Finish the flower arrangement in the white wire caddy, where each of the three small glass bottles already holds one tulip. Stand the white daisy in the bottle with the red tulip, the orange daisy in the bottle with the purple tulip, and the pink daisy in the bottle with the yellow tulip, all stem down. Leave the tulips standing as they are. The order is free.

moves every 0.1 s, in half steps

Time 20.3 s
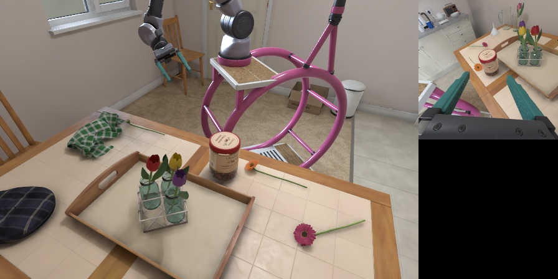C537 R472590476552547429415530458080e477472538

R503498499
R509502500502498504500
R521510503505494507500
R537520507508490514500
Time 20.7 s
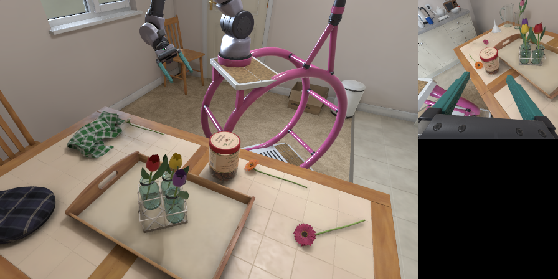C537 R474592477552550431415529457080e479472537

R553528512513486521500
R567532515516482525500
R578532521517480526500
R585530520518480529500
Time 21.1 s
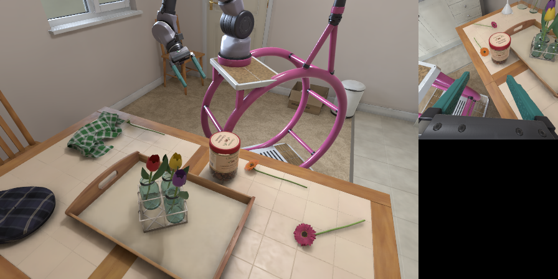C537 R489599480550567445417519448080e488467534

R588528515518480529500
R586528503518480529500
R581530486518480529500
R579532469518480529500
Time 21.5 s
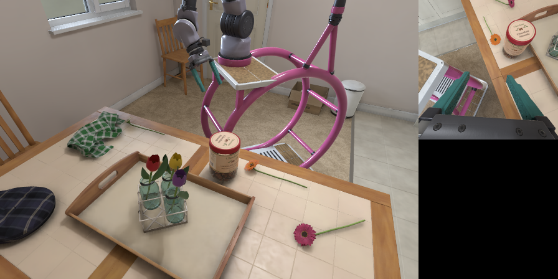C537 R507606479541583461422509438080e502463530

R576536455518480529500
R573538445517480528500
R568538437517480528500
R565538433517482526500
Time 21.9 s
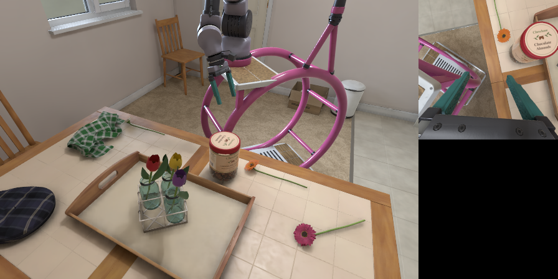C537 R522614467527594478431503427080e515464518

R563540430516482525500
R556544429516482525500
R553548427514484524500
R547552425512486523500
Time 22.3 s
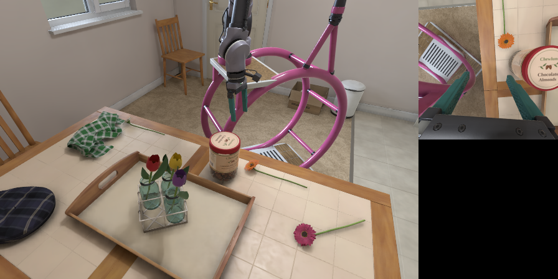C537 R533625451513599491441501419080e537473500

R542556425512486523500
R538560425512486520500
R533562425510486519500
R526560430509488517500
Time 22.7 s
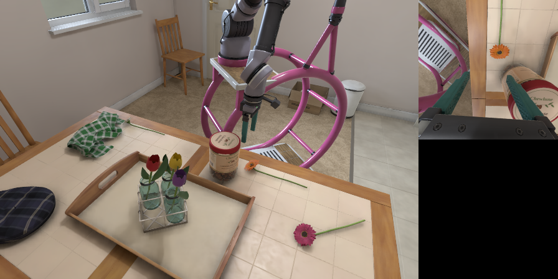C537 R541638435499600501449500414080e560490486

R524554438507490516500
R516544452505492512500
R510532466503494506500
R504518481502498504500
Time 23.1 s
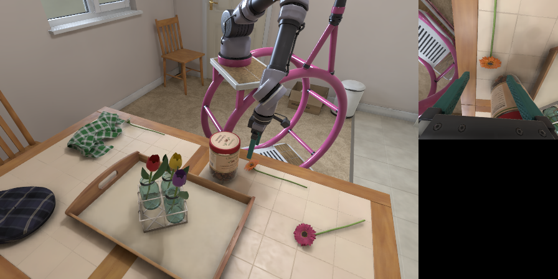C537 R544647425491599505454501411080e571506478

R501506494
R503500499
hold
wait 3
R500496504
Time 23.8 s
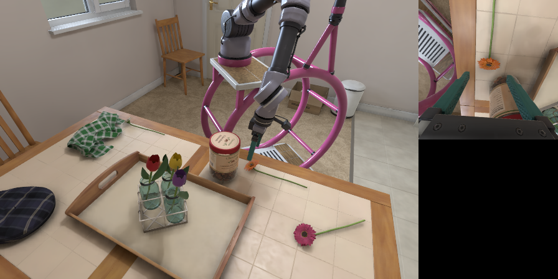C537 R544647425491599505454501411080e572508478

hold
R501496503
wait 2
R503518499
R505540498
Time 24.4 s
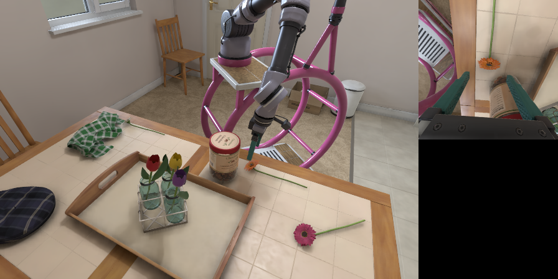C537 R544648425491599505454500411080e572508477

R504558500
R502564501
R502560501
R502546501
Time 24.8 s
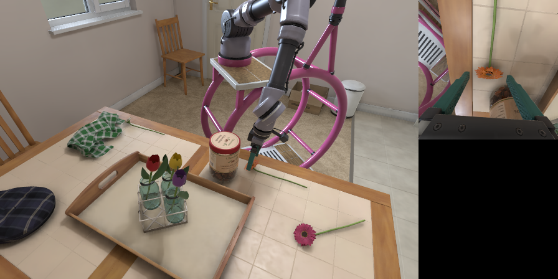C537 R545661425491599506454501411080e571518472

R502530501
R500518500
R499508502
hold
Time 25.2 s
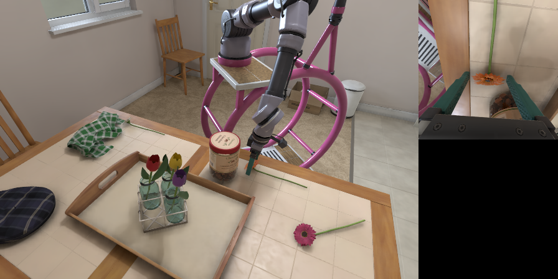C537 R544666424491599505454501411080e571522470

R501498503
hold
R502498501500500500497
hold
hold
